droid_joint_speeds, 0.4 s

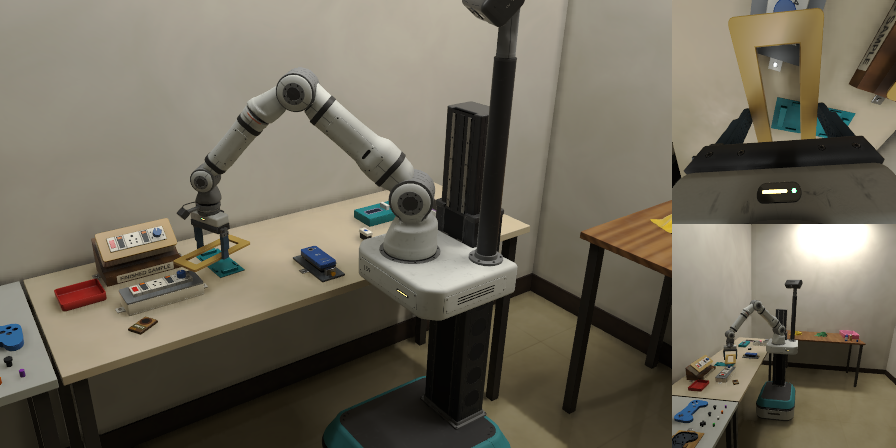R joints 43 43 96 0 41 116, 475 -392 853, 0 0 -100, 36 -93 0, 93. Torso joints 493. Base. Camera 1077 1235 1697, -49 -77 -41, -84 54 -1

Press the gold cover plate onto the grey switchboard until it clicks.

[-0.32, 0.36, -0.75, 0.00, 0.39, 1.03, 0.25, 0.000, 0.000, 0.000, 0.000]
